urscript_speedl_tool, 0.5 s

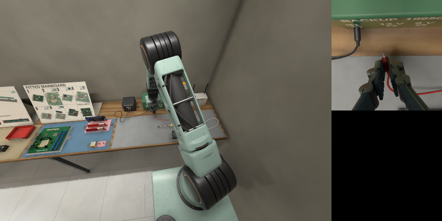R -96 683 562, -7 98 18, 94 1 34, 10. Camera 750, 0 77 64, 100 0 0

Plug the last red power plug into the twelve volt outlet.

speedl(in_tool([0.036, 0.021, 0.036, -0.07, 0.00, 0.42]), a=5)
rq_move(255)
